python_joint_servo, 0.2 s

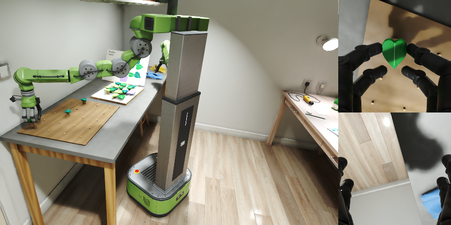R joints 35 -19 83 52 112 158 63, 410 -428 136, 0 0 -100, 97 24 0, 126, tips 18 -74 147, 18 74 147, -18 74 147, -18 -74 147. L joints 61 44 30 17 144 111 -139, 374 716 67, 0 0 -100, 73 -68 0, 31, tips 18 23 147, 18 -24 147, -18 -19 145, -18 19 145. Torso joints 699. Base. Camera -820 1069 714, 53 -72 -45, -77 -63 10
right.servo_j([0.619, -0.328, 1.444, 0.913, 1.952, 2.753, 1.091])
right.gripper.move(0.126)
right.move_thumb(0.018, -0.074, 0.147)
right.move_index(0.018, 0.074, 0.147)
right.move_middle(-0.018, 0.074, 0.147)
right.move_ring(-0.018, -0.074, 0.147)
left.servo_j([1.057, 0.769, 0.515, 0.302, 2.515, 1.934, -2.433])
left.gripper.move(0.031)
left.move_thumb(0.018, 0.023, 0.147)
left.move_index(0.018, -0.024, 0.147)
left.move_middle(-0.018, -0.019, 0.145)
left.move_ring(-0.018, 0.019, 0.145)
torso.move(0.699)
base.move(0.000, 0.000, 0.000)

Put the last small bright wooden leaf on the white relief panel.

right.servo_j([0.620, -0.326, 1.443, 0.912, 1.953, 2.752, 1.091])
left.servo_j([1.033, 0.660, 0.708, 0.317, 2.436, 2.082, -2.427])
left.gripper.move(0.016)
left.move_thumb(0.018, 0.018, 0.145)
left.move_index(0.018, -0.017, 0.145)
left.move_middle(-0.018, -0.018, 0.145)
left.move_ring(-0.018, 0.018, 0.145)
